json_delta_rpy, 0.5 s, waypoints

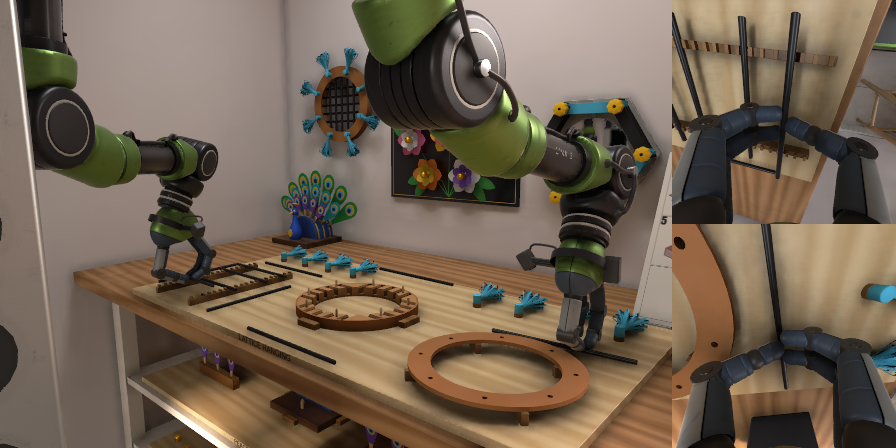R 525 -292 758, 9 0 -100, 99 9 9, 0, tips 0 -9 129, 12 5 131, -12 5 131. L 319 354 776, 21 0 -98, -98 0 -21, 2, tips 0 9 129, 12 -10 130, -12 -10 130. Base. Camera -181 -543 1048, 70 70 -17, 70 -71 -2

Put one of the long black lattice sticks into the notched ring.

{"right": {"position": {"x": -0.4, "y": -0.5, "z": 10.8}, "rotation": {"roll": 0.3, "pitch": -1.1, "yaw": 0.0}, "thumb": {"thumb_x": 0.0, "thumb_y": 8.9, "thumb_z": -5.6}, "index": {"index_x": 0.0, "index_y": -6.5, "index_z": -4.1}, "middle": {"middle_x": 0.0, "middle_y": -7.0, "middle_z": -4.1}}, "left": {"position": {"x": 0.2, "y": 0.1, "z": 0.0}, "grip": 0.00, "thumb": {"thumb_x": 0.0, "thumb_y": -4.6, "thumb_z": -3.7}, "index": {"index_x": 0.0, "index_y": 3.7, "index_z": -1.9}, "middle": {"middle_x": 0.0, "middle_y": 3.7, "middle_z": -1.8}}, "base": {"forward": -0.1, "left": -0.2, "turn_left": 0.0}}
